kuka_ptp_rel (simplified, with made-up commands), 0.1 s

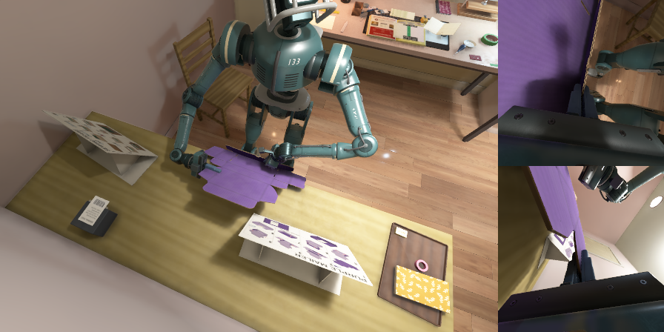R joints 38 32 -44 60 143 -75 129, 518 -115 114, 2 100 2, -62 0 78, 4. L joints 63 40 -101 112 73 -51 -17, 317 47 -11, -12 -42 -90, -99 0 13, 3. Torso joints 435. Base. Camera 854 187 1007, -41 -18 -89, -38 93 -2

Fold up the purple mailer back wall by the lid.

R: GRIP(0.5)
L: GRIP(0.0)
